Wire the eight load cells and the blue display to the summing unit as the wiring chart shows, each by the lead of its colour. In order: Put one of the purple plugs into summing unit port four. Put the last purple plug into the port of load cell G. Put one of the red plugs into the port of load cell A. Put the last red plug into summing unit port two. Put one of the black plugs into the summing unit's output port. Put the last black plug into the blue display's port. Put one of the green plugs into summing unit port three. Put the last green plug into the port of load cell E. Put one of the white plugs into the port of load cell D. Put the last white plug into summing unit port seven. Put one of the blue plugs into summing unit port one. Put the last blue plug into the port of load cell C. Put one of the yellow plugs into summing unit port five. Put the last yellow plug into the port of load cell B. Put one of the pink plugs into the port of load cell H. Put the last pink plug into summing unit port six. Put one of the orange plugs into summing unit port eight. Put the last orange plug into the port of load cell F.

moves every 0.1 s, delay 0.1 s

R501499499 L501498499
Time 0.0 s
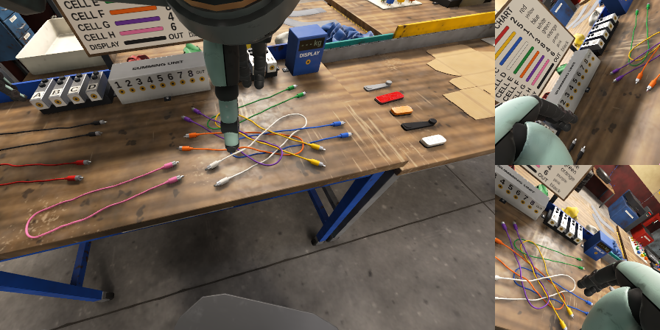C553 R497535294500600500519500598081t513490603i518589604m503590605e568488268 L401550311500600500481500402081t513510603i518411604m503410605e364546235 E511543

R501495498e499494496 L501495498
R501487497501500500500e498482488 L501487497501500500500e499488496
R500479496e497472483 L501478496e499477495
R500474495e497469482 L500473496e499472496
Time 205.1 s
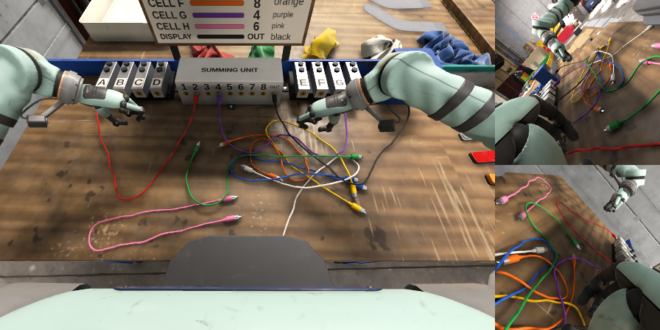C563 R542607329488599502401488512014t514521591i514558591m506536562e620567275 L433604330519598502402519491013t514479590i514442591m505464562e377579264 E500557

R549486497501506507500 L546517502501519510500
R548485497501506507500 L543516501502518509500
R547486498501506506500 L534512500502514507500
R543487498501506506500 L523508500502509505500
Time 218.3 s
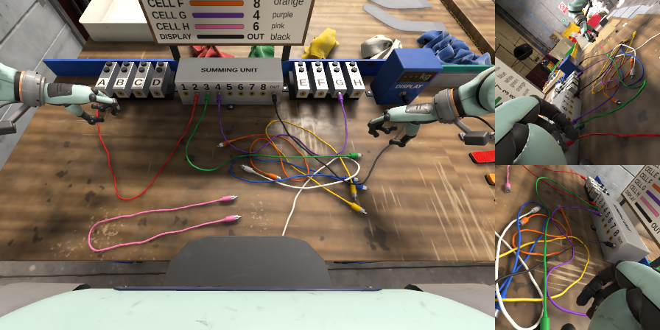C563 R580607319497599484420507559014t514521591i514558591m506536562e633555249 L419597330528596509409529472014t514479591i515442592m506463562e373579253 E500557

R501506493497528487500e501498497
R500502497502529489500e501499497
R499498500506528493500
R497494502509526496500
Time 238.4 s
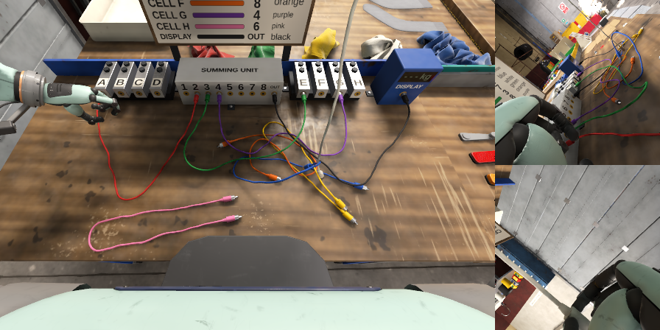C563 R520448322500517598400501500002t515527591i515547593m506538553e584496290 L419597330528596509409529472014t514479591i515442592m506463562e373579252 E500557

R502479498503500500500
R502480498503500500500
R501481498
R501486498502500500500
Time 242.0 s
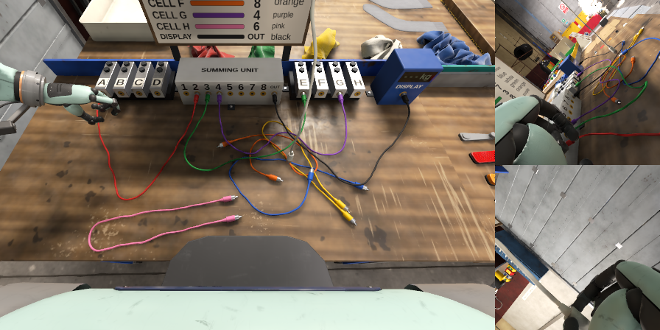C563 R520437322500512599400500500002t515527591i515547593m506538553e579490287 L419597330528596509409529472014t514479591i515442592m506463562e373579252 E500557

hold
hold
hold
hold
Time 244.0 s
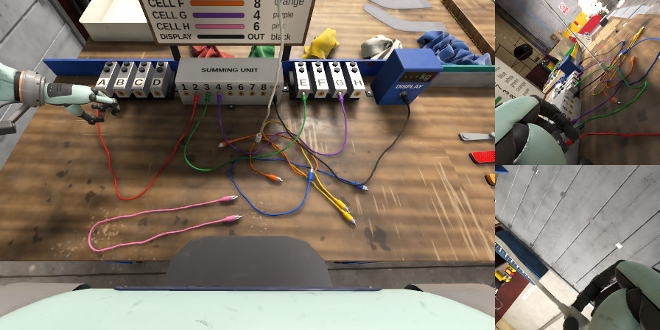C563 R520437322500512599400500500002t515527591i515547593m506538553e579490287 L419597330528596509409529472014t514479591i515442592m506463562e373579252 E500557

hold
hold
hold
hold
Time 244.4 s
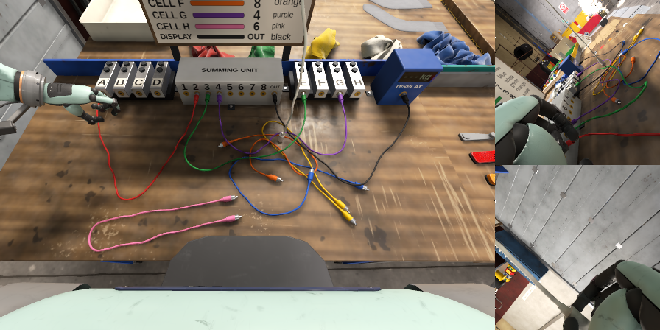C563 R520437322500512599400500500002t515527591i515547593m506538553e579490287 L419597330528596509409529472014t514479591i515442592m506463562e373579252 E500557

hold
hold
hold
hold
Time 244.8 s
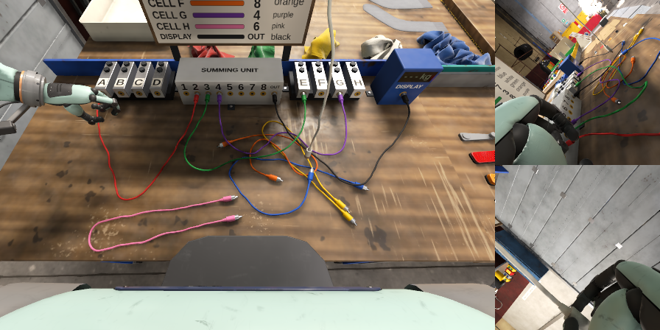C563 R520437322500512599400500500002t515527591i515547593m506538553e579490287 L419597330528596509409529472014t514479591i515442592m506463562e373579252 E500557

hold
hold
hold
hold
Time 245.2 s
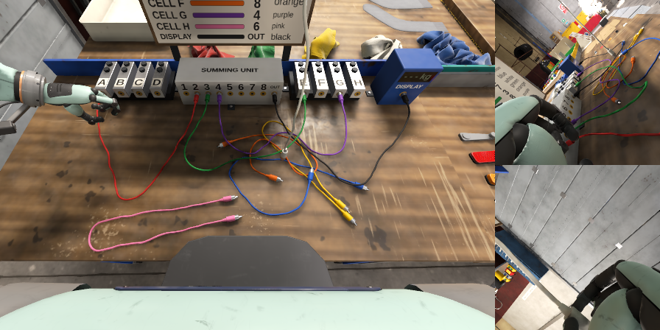C563 R520437322500512599400500500002t515527591i515547593m506538553e579490287 L419597330528596509409529472014t514479591i515442592m506463562e373579252 E500557

hold
hold
hold
hold
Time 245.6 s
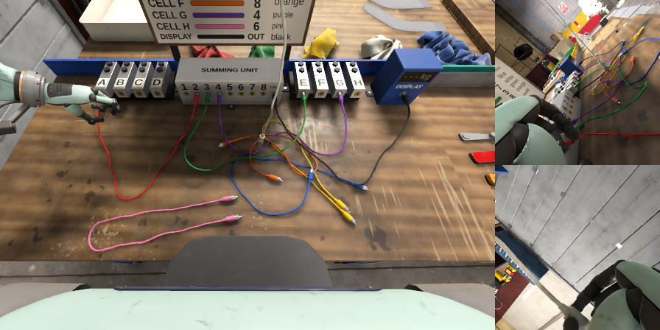C563 R520437322500512599400500500002t515527591i515547593m506538553e579490287 L419597330528596509409529472014t514479591i515442592m506463562e373579252 E500557

hold
hold
hold
hold
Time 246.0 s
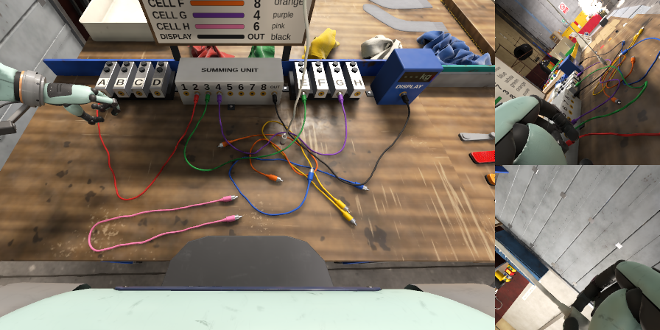C563 R520437322500512599400500500002t515527591i515547593m506538553e579490287 L419597330528596509409529472014t514479591i515442592m506463562e373579252 E500557

hold
hold
hold
hold
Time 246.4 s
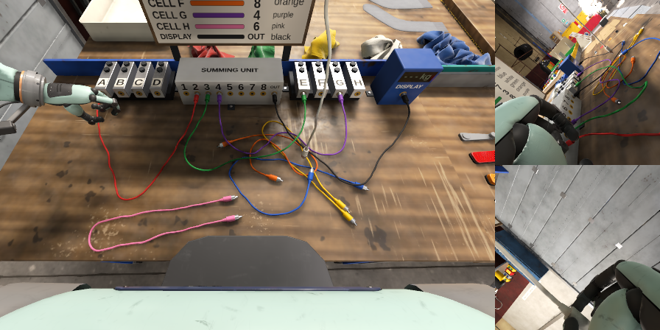C563 R520437322500512599400500500002t515527591i515547593m506538553e579490287 L419597330528596509409529472014t514479591i515442592m506463562e373579252 E500557

hold
hold
hold
hold
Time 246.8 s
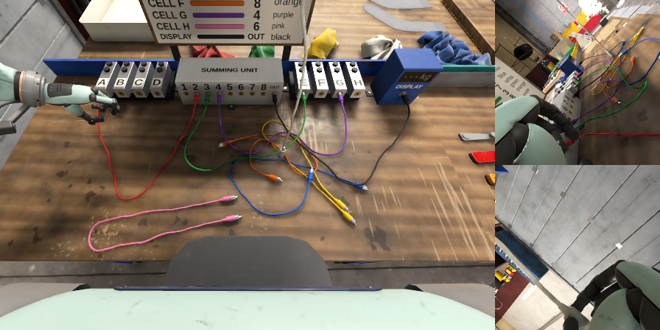C563 R520437322500512599400500500002t515527591i515547593m506538553e579490287 L419597330528596509409529472014t514479591i515442592m506463562e373579252 E500557

hold
hold
hold
hold
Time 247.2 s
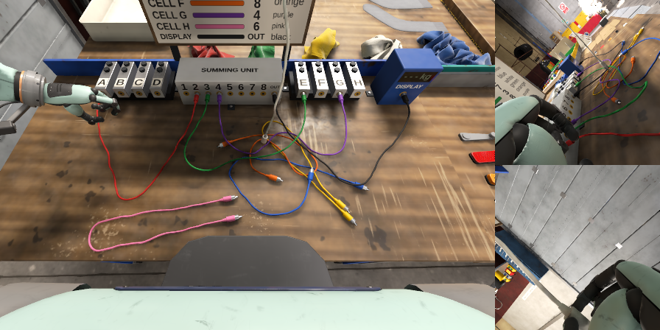C563 R520437322500512599400500500002t515527591i515547593m506538553e579490287 L419597330528596509409529472014t514479591i515442592m506463562e373579252 E500557

hold
hold
hold
hold
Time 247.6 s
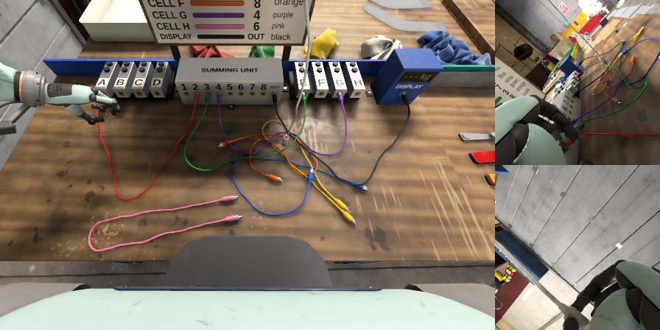C563 R520437322500512599400500500002t515527591i515547593m506538553e579490287 L419597330528596509409529472014t514479591i515442592m506463562e373579252 E500557

hold
hold
hold
hold
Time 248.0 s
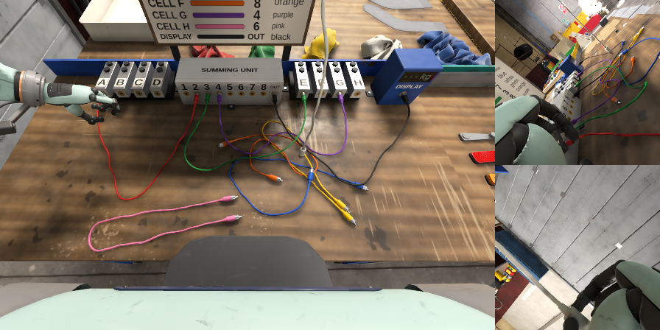C563 R520437322500512599400500500002t515527591i515547593m506538553e579490287 L419597330528596509409529472014t514479591i515442592m506463562e373579252 E500557

hold
hold
hold
hold
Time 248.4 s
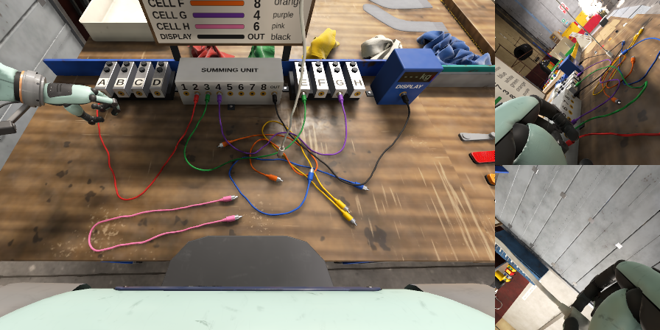C563 R520437322500512599400500500002t515527591i515547593m506538553e579490287 L419597330528596509409529472014t514479591i515442592m506463562e373579252 E500557

hold
B500503503
B498511514
B496521528
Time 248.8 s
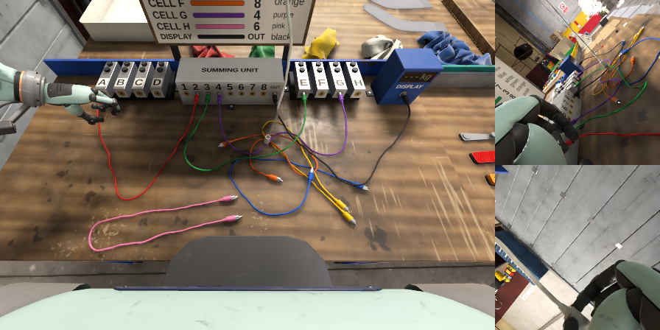C563 R520437322500512599400500500002t515527591i515547593m506538553e578490287 L419597330528596509409529472014t514479591i515442592m506463562e372579252 E500557

B493532541
B491542553
B489550563
B488554569
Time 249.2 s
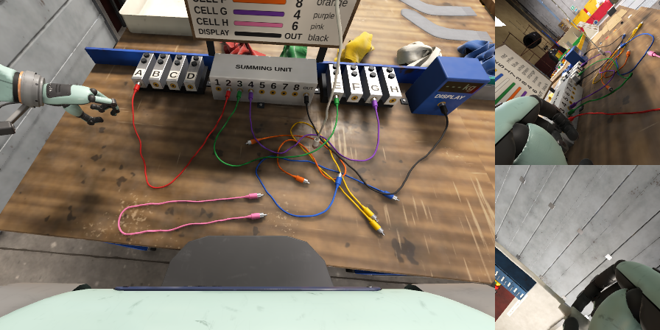C563 R520437322500512599400500500002t515527591i515547593m506538553e576490287 L418597329528596509409529472014t514479591i515442592m506463562e371578251 E500557

B487556572
B487555571
B488552568
B490547561
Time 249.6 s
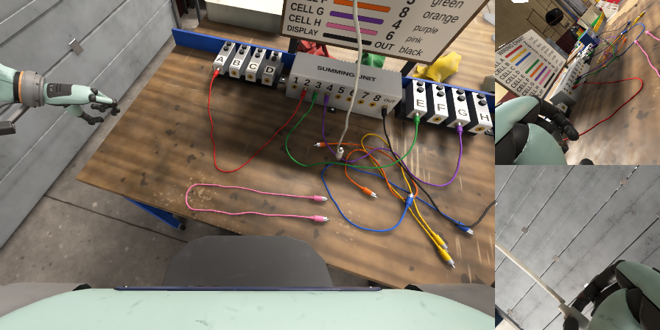C563 R520436322500512599400501500002t515527591i515547593m506538553e580490286 L419597329528595509409530472014t514479591i515442592m506463562e374578251 E500557

B492540551
B494531538
B496520525
hold
